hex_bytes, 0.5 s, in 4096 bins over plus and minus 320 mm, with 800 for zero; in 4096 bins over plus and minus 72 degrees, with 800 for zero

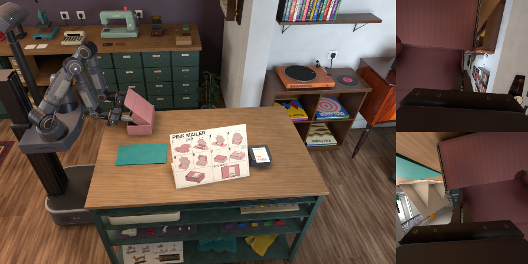R -412 1122 1405, 98 21 -2, 3 -4 100, 3. L -415 1118 1613, 98 20 4, -5 5 100, 2. Base. Camera 1249, 0 66 75, 100 -1 0

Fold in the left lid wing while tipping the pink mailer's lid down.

7C37A57497A1830770DB4800800800800800800FDE800800800
